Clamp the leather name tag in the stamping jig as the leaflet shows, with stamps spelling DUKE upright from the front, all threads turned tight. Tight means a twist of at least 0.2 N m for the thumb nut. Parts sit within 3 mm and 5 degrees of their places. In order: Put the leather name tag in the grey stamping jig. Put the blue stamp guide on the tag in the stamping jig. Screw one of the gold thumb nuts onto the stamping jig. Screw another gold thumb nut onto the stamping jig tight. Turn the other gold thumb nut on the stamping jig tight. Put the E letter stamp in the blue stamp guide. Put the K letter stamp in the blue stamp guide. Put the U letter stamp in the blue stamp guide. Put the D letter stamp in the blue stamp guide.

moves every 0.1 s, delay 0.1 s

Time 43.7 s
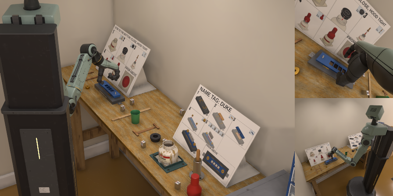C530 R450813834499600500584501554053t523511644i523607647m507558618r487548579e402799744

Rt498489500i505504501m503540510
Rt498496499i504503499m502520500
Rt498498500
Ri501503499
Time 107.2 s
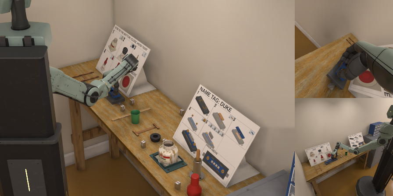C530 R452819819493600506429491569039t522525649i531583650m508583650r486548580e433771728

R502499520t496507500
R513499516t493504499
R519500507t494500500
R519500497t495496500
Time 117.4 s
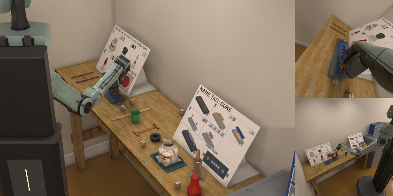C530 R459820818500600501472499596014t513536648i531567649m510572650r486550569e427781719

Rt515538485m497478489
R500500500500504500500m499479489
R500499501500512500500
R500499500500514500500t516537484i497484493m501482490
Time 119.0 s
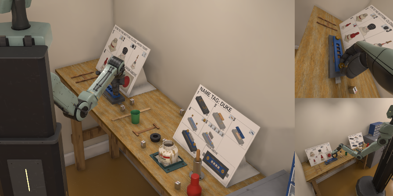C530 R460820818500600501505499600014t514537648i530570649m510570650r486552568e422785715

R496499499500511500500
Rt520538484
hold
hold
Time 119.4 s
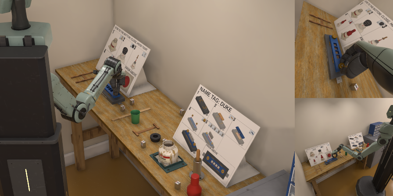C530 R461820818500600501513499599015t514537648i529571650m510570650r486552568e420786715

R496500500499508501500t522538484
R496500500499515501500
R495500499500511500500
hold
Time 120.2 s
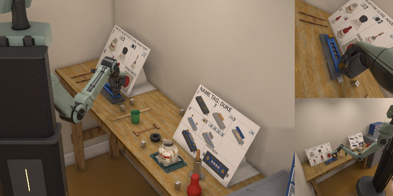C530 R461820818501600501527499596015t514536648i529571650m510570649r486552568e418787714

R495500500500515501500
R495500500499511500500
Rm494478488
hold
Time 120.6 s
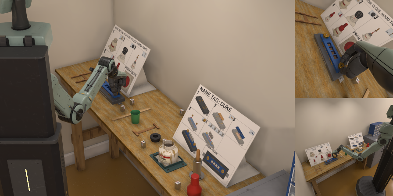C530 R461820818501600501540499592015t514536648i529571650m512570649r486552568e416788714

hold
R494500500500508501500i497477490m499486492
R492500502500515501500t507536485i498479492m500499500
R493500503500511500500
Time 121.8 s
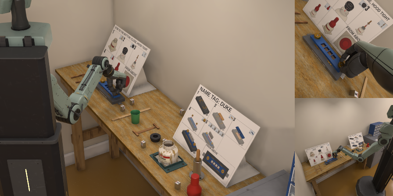C530 R461819816500600500564499577005t516541647i531575651m506554642r486552568e413788715

hold
R495502505500508500500
R495502505500514500500
R495502505500510501500
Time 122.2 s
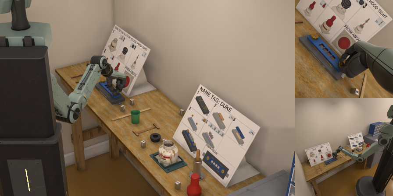C530 R461819816501600500573500569003t514544646i532575651m506556643r486552568e412788716

R495503506501503501500
Rt509529488i495473491m500493498
hold
R495505505t505520492i496481493m500494498
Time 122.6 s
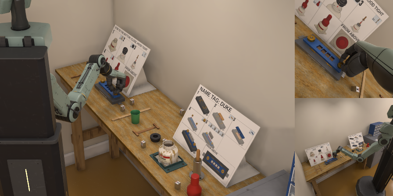C530 R461818817500600500575500566000t516548645i533572651m506556644r486552568e412787717

R494505504t502508497i498496498m500499499
R494504504500497501500t500501499i499503500m500501499
R495505504500485501500t500500499i499503500m500502499
R495505504500472500500i499502500m500502500
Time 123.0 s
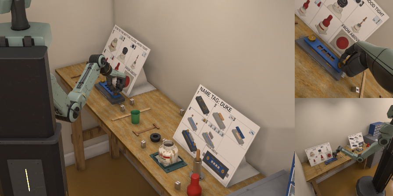C530 R461818817500600500572500570000t516547645i533575651m506558644r486552568e412787717

R497506502500467500500t501500500i500502500
R499506500500466501500t502498500i500504500m500503501
R500506500500466501500t503492502i500505500m500511503r500498503
R501507500500466501500t504484503i499507499m501517504r500499506
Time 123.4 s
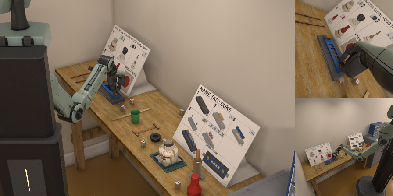C530 R459818818500600500523500597007t517544645i532578651m506562644r486552568e418787715

R502507499500465501500t504479504i499506499m501520505r500499506
R501507498500467501500t503477503m503522505r500499507
R501507498500480501500t502479503i500501500r500499505
R501500500t500498501m501504501r500498505
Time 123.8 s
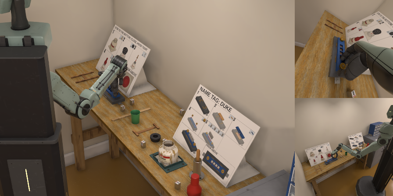C530 R460820818500600500482500598042t521523649i531584650m508584650r487550576e425783718

R498499499t498507500m500498500
hold
R500501500500499500500m500498500
Rt500502500
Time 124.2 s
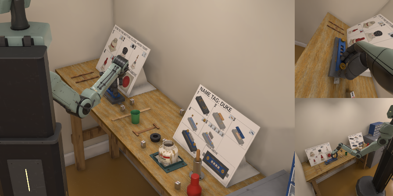C530 R459820817500600500479500598038t519527649i531584650m508584650r487548579e426782718

R500500500
Rt500501500
hold
hold
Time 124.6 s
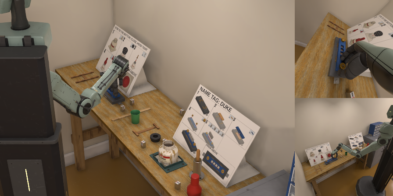C530 R459819817500600500479500598037t519528649i531584650m508584650r487548579e426782718

R502501499
R502501498
hold
R500500499
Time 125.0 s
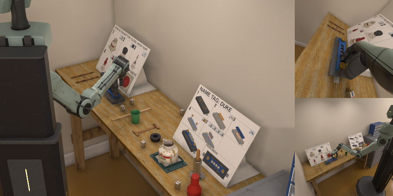C530 R460820817500600500479500598036t519528649i531584650m508584650r487548579e426782718

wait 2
Rt500503500i500496500m500497500
Rt500505500i500494500m500495500
Rt500505500i500494500m500495500
Rt500505500i500493500m500494500
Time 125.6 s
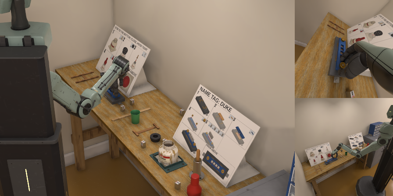C530 R460820817500600500479500598029t520532649i531579650m508580650r487548579e426782718

Rt500505500i500493500m500495500
Rt500504500i499493500m500494500
Rt500504500i499493500m500494500
Rt501510497i499493498m500495498r500500499
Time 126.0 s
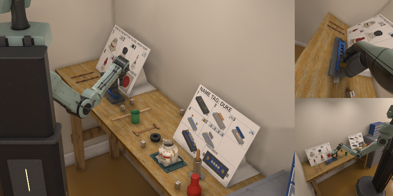C530 R460820817500600500479500598019t520536649i531573651m508574651r487548579e426782718

Rt502525491i498487495m499489494r500500497
Rt504537484i497482492m499483491r500500496
R500500499500506500500t504537484i496481492m499483491
R500500500500519500500t505537484i496480492m499482491r500500497
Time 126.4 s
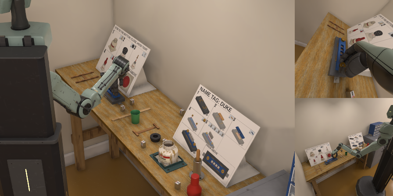C530 R460820817500600500480500598015t519538648i532571650m508573650r487548576e426782718

R500500500500530500500r500500497
R501500500500534499500m499480491r500500497
R501500500500529499500i496482493r500501497
R501499500500515499500t512536485r500501497
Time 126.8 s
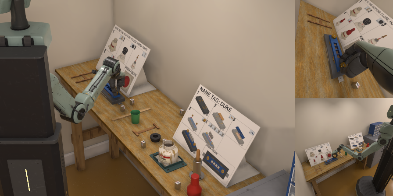C530 R459820817500600501527499596014t513539648i532568650m509575650r487549572e418788714

R502500500
Rt513537484i496485493m497478489r500501497
hold
R503500499500503500500
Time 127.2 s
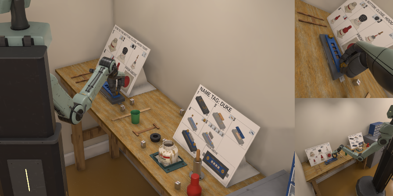C530 R459820817500600501530499595013t515539648i532568649m507575650r486550569e417788713

R503499500500511500500t513537484m500479490r500502499
R503499500500514500500
hold
hold
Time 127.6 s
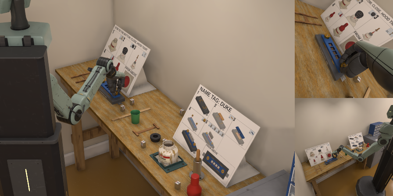C530 R459820817500600501543499590013t515540648i532567649m508576650r486552568e415788713

R503499499499506500500t514536484i496485494m499478489
R503499499499510500500
R504500499500508500500t515536484m498477489
hold
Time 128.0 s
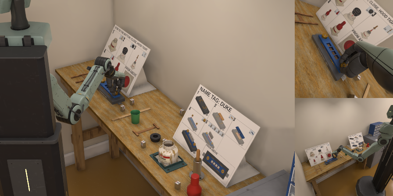C530 R459820817500600501551499586013t514539648i532566649m509576650r486552568e414789714

Rt517537484m497476489
R504500499
R505499497499503500500t499529487i496486494m499474488
R502500495499512501500t491516493i496484493m501482492
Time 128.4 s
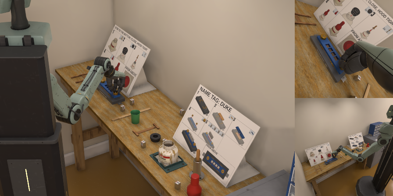C530 R460820819500600501552499586000t534559641i531566649m506570649r486552568e414788714

R501500495499523500500
R501500495499528500500i497483493
R499501495499527500500m500484492
R499502494499517500500
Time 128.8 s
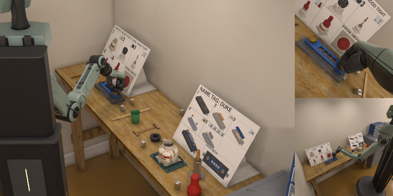C530 R460819818500600502577499564000t536560642i531567650m509570649r486552568e412787717

Rt489517491i496480492m498481491
hold
hold
Rt492517492
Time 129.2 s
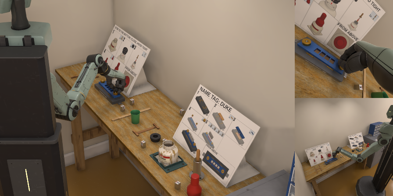C530 R461819818501600502583498556000t537559642i534568651m510570650r486552568e410787718

R497502496498500501500t489508497i494486494m498488494r500499502
Rt485488504i496502498m499502498r500499506
R497502496t484472507i499512500m500511500r500496509
Rt485471507i501513500m500513500r500497508
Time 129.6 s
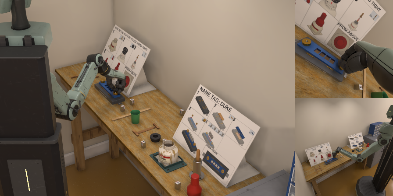C530 R460819818500600501583499556000t535558642i531572650m509573649r487550573e410786719

Rt484469507i500510500m499512501r500499506
Rt485474504m499504500
Rt492490501m499500500r500500502
Rt498500500i500501500
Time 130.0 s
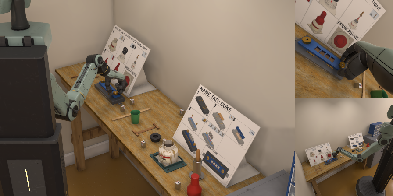C530 R460820817500600500583500556039t518524649i531582650m508583650r487549579e410787718

Rt501505500
hold
Rt502503500
hold
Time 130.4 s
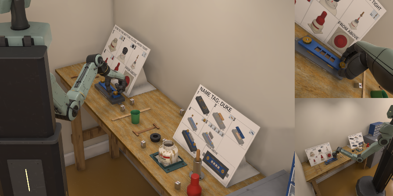C530 R460820817500600500583500556034t519529649i531582650m508583650r487548580e410787718

hold
R500499500
hold
hold
hold
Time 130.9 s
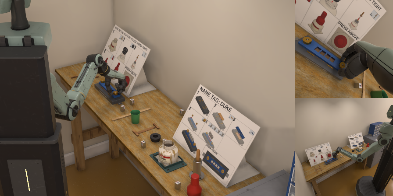C530 R460820817500600500583500556033t519530649i531582650m508583650r487548580e410787718

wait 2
R500499500
R500497500
R500493500
R500487500
R500483500
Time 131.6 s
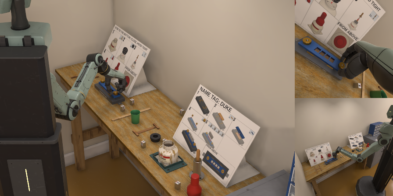C530 R460818817500600500583500556033t519530649i531582650m508583650r487548580e410786719

R500486500
R500491500
R500496500
hold
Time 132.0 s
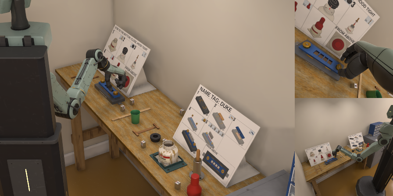C530 R460812817500600500583500556033t520530649i531582650m508583650r487548580e411785720

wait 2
Rt500496501i499506502m500495498
Rt500483502i497520503m498481484
Rt500469501i494533501m498473464
Rt500465498i494534497m500477451
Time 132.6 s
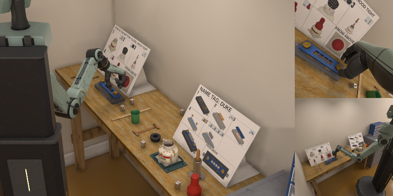C530 R460812817500600500583500556043t519520651i529595653m507569640r487548580e411785720

Rt500473497i493523496m501489459
Rt500485497i494511497m501496481
Rm501499493
Rm500500496
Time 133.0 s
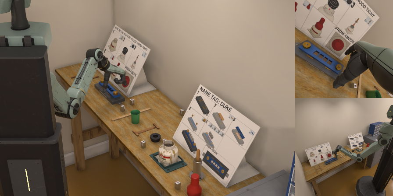C530 R460812817500600500583500556081t519489648i521625649m507552594r487548580e411785720

R500499499t500501500i499499500
R502498494501501500500t500505501i500497501
R505496487501503500500t500508501i500494501
R510492475502506500500t500510501i500492500
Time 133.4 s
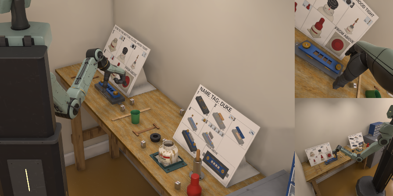C530 R460811816500600501583500555078t519489648i519621650m507552590r487548580e411786720

R514489464503508500500t500511500i500490500
R517487457503509501500t500511500i500490500
R518486453503510501500t500511500i500490500
R519486452504511500500t500511500i500490500
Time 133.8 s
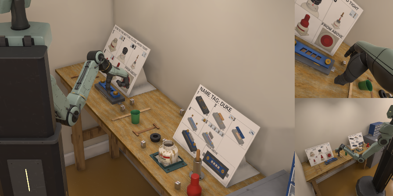C530 R466807802500600505589498546059t520503649i520609650m507552590r487548580e411791711

R519486452503511500500t500511500i500490500
R519486452503510501500t500510500i500490500
R520487452503511501500t500510500i500489500
R520488451503511500500t500509500i500489500
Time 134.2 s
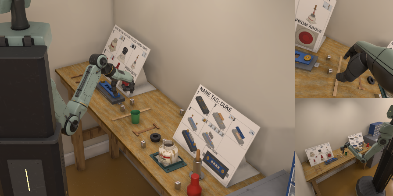C530 R475800781501599512595496531040t520516649i520597650m507552590r487548580e412795700

R519490451503511500500t500509500i500489500
R519492450503511499500t500509500i500494500
R520494450503511499500t500503500i500495500
R520497450503511499500t500503500
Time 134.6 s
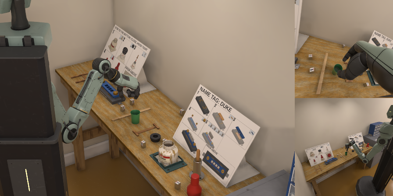C530 R484796759503598518599494514023t519526649i520584650m507552590r487548580e412798690

R519498450503511499500t500502499i500494499
R519499450503511498500t500509498i501489498m500500497r500501497
R520500450503511498500t500502500i500500499m500501500r500501500
R520501450503511498500i500503500r500500501
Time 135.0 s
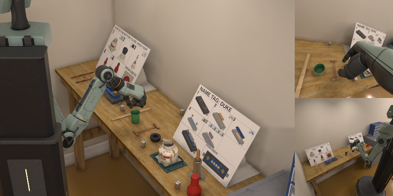C530 R493794737508597523600492497015t520531648i520579650m508552589r487548579e410801680

R519501450503511498500t500497501m500500502
R519501451503511498500
R519501451503511498500
R519502451503511498500
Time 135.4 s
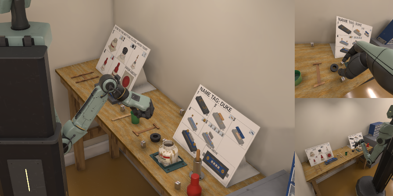C530 R503795716514595527598491480017t519531649i521581650m508552590r487548580e408802673

R519503451502511498500
R519506451502511497500
R519509452503512497500
R518512452503512497500
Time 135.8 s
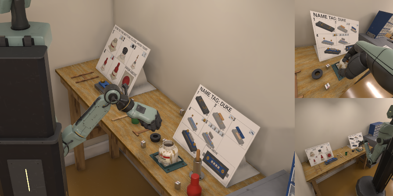C530 R512796694522593529593490464017t519531649i521581650m508552590r487548580e406803668

R518514452502511497500
R518517453502511496500
R518519455501511496500
R517520455501512496500
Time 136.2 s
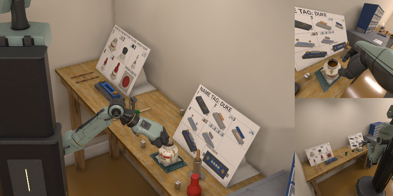C530 R521802673530591529585488449017t519531649i521581650m508552590r487548580e404803665

R518520455502512496500
R518521455502511496500
R517520455502511496500
R516519458501511497500
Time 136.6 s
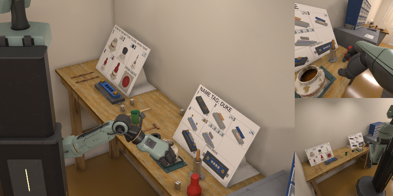C530 R530812650540587527573486433017t519531649i521581650m508552590r487548580e405803663

R515517464501509497500
R511512475501507498500
R506507485500505499500
R503503493
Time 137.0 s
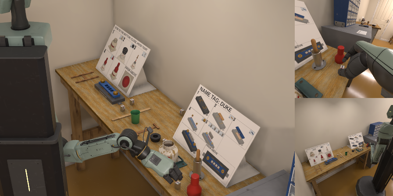C530 R536818637546586524565486425017t519531649i521581650m508552590r487548580e408802661

R501501498
hold
hold
hold
R502503502500499499500
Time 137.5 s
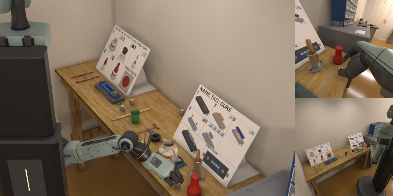C530 R537818635547585523563486424017t519531649i521581650m508552590r487548580e408802661

R504507502
R503512501
R501515501499500500500
R500514501
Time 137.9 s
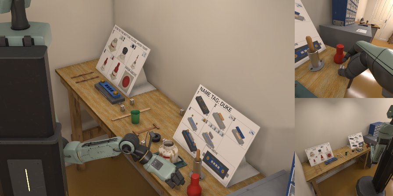C530 R538822635547585523564485425017t519531649i521581650m508552590r487548580e408802661

R500510500
R499505500
R499502500
hold
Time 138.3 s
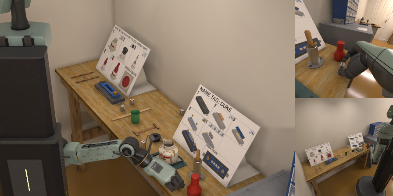C530 R538826635547585522564484425017t519531649i521581650m508552590r487548580e407803661

Rt500503500
Rt500506500i500497500
hold
Rt500505500
Rt500504500i500497500
